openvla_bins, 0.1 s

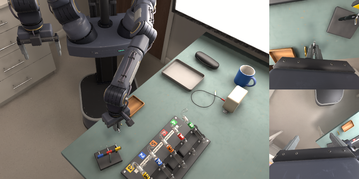R -352 -137 911, -4 63 77, 98 -14 17, 110. L -79 167 1049, -4 64 77, -81 44 -40, 7. Camera 966, 4 -64 -77

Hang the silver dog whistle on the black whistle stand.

128 128 128 128 128 128 255 128 127 125 122 132 127 0
